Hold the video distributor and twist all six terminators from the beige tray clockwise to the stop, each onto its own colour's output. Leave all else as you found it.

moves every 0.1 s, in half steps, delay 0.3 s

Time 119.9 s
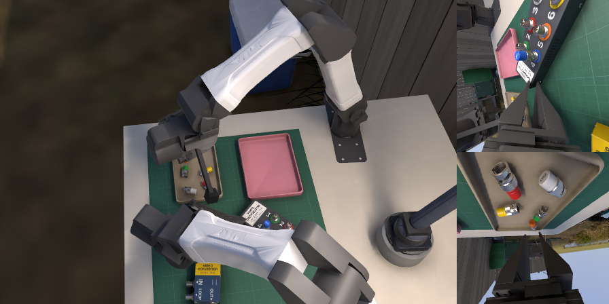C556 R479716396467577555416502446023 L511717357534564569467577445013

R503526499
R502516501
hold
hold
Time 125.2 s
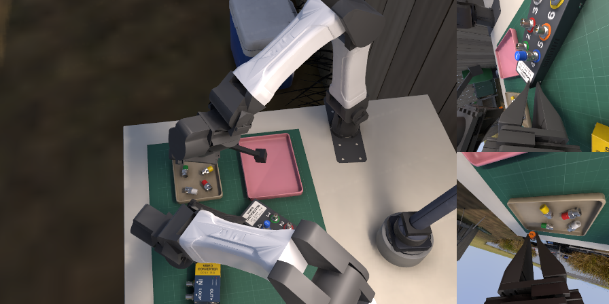C556 R487710390447580526519542411012 L511717357534564569467577445013

R547480455536414486500
R553482452538416487500
R556480451540416486500
R557482445540416486500
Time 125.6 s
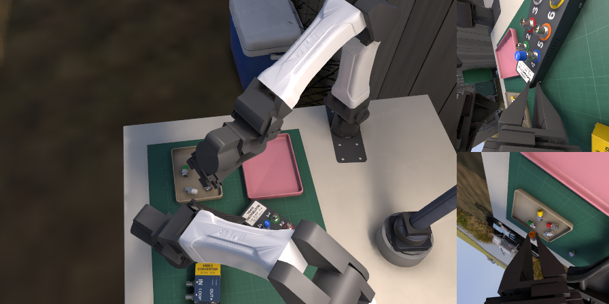C556 R495707382445583513568553450012 L511717357534564569467577445013

R559482442542416487500
R565482436545416487500
R566482430546418485500
R568484422548422484500
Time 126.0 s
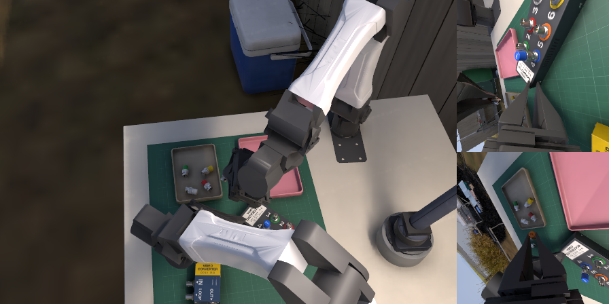C556 R504703373447585505585553503012 L511717357534564569467577445013

R570492418554426483500
R564502421558438480500
R551512432558454480500
R530526457539474488500
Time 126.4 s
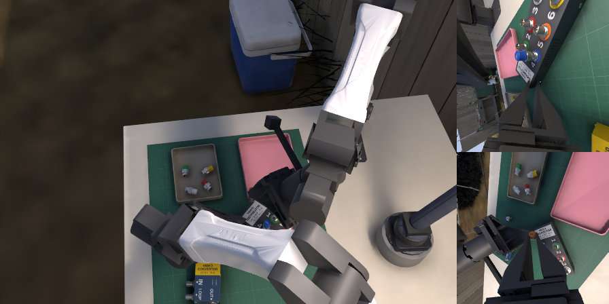C556 R518700357455589505567530568012 L511717357534564569467577445013

R513534482
R506524497504496498500
R501512498
hold
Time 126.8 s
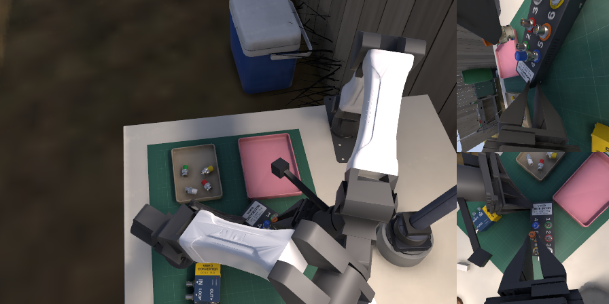C556 R527703346460589522547499588012 L511717357534564569467577445014

hold
R503508499503498502500
R501514498505498503500
R500516500505500503500
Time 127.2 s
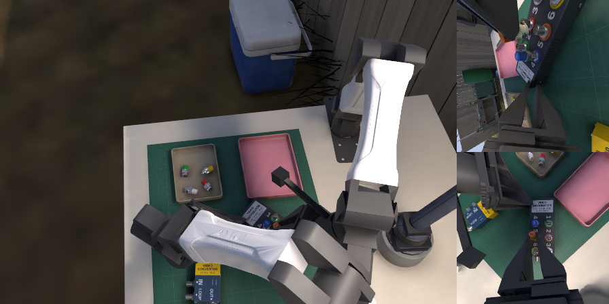C556 R527705346460589522546499589012 L511717357534564569467577445013

R500516500
R503518499501500498500
R508520498499500497500
R517520491497500494500
